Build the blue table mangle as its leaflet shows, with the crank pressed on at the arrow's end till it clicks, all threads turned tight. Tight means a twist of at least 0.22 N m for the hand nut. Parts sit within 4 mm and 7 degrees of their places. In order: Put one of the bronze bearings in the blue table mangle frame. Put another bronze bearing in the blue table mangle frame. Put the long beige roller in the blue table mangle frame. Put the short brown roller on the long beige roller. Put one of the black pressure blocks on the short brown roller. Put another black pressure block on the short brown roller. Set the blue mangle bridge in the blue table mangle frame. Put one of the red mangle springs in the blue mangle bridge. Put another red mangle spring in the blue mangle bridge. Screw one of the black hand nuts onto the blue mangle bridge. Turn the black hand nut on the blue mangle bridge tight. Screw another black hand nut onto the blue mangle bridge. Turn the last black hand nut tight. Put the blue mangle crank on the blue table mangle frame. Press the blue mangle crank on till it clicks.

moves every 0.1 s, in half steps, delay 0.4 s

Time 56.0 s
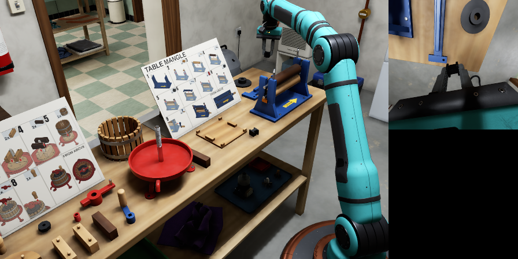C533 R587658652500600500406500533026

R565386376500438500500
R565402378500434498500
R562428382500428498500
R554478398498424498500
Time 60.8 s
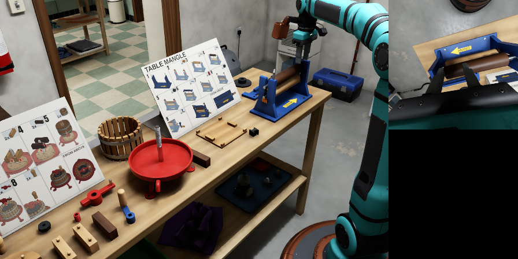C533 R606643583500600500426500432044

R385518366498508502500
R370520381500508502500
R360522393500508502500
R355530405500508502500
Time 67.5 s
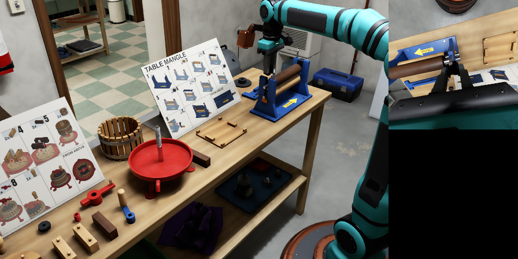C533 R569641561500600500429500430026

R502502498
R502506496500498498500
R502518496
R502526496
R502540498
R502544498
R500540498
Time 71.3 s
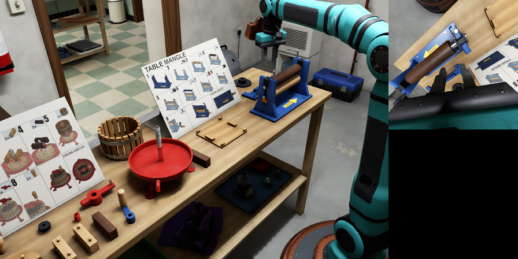C533 R572641579500600499405500470033

R523564629502574498500
R520578613502576500500
R517592591502574500500
R512594560502564500500
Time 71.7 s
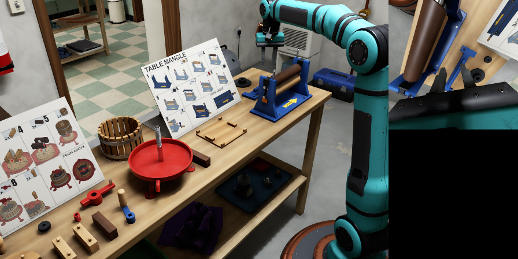C533 R576650601500600499401500510033

R507584534502548500500
R503558514
R502534502502512500500
R500514498
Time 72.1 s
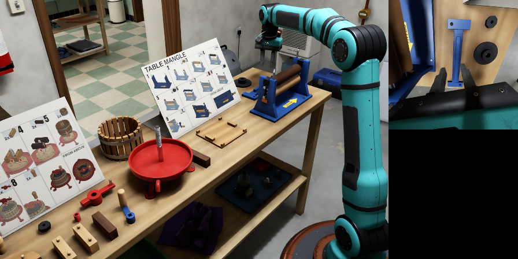C533 R579663621500600499414500551033

hold
hold
hold
hold
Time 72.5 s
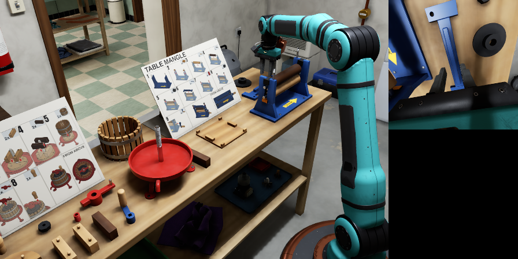C533 R580674626500600500426500568033

hold
hold
hold
hold
R498496496
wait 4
R500514498
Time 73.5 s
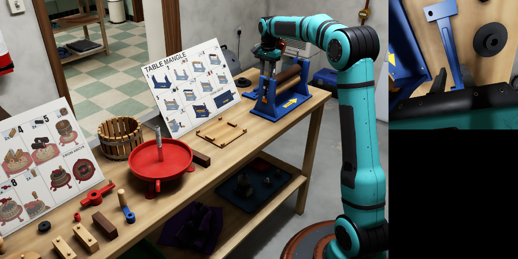C533 R579675626500600500427500568033

R500532498
R500554498
R500562498
R500554496
R500536496
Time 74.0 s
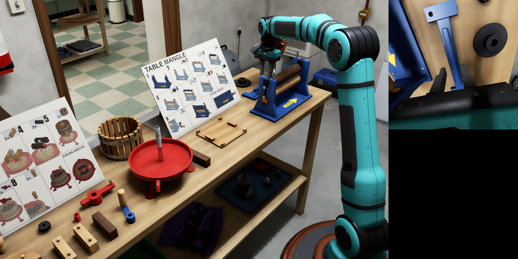C533 R579675626500600500427500568033

R500516496
hold
hold
hold
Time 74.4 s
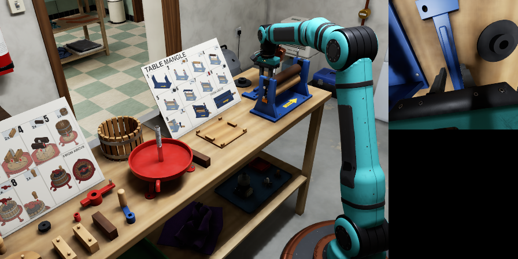C533 R579685626500600500426500568033

R500496498500500498466
hold
hold
hold
hold
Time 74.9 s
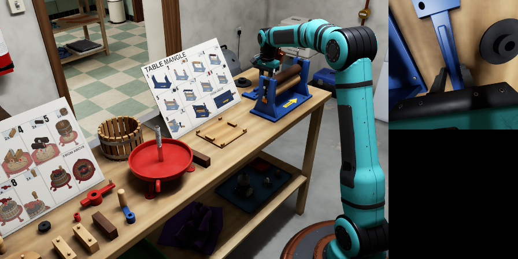C533 R579687625500600500426500568033

hold
R500494498
R500476498
R500448498
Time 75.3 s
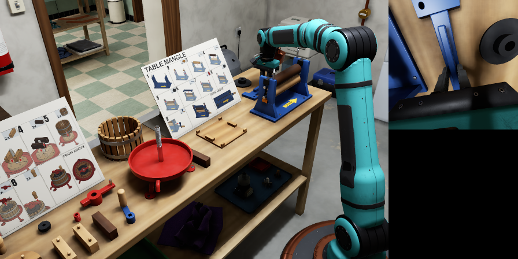C533 R579687626501600500427500568013

R500408498
R500372496
R500352494
R500346490500502500500
R505348478
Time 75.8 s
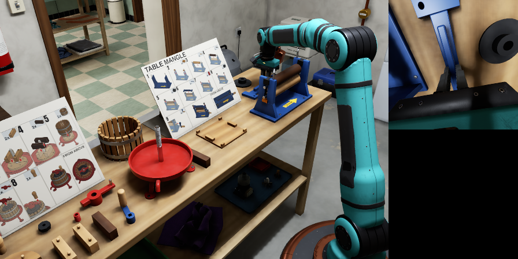C533 R579685626501600500426500568014

R507352462
R514360440500502500500
R519372423
R524386403500502500500
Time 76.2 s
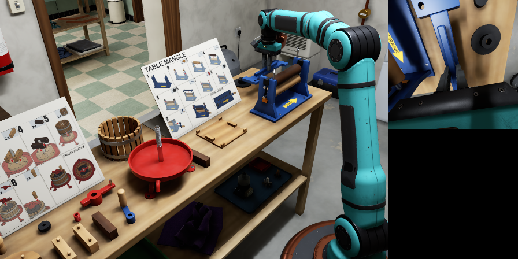C533 R579664625501600500427500568014

R528398391500502500500
R531408379
R531418375500502500500
R531442377500504500500
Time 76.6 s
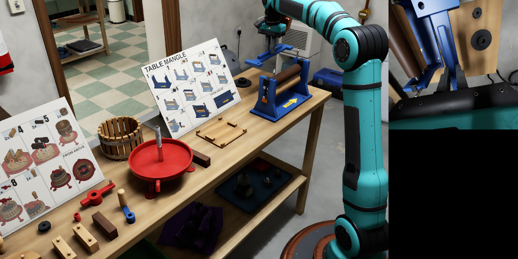C533 R581642618500600500427500569014

R528470385
R521508413
R514536442
R507542472
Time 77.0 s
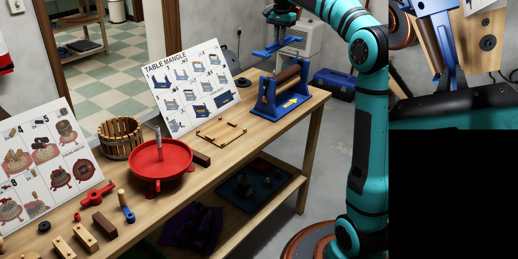C533 R586627599500600500428500570014

R502530488
R500512494
hold
hold
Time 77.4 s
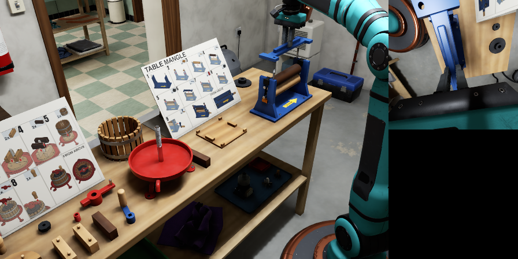C533 R590626584500600500429500571014

hold
hold
hold
hold
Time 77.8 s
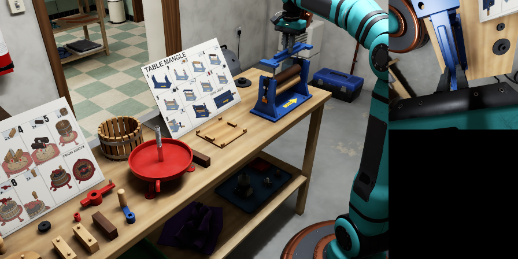C533 R591631583500600500429500571014

R500496496
R502498496502502500500
R502502496
R502506496
R500508496
R500508498
R500506498
hold
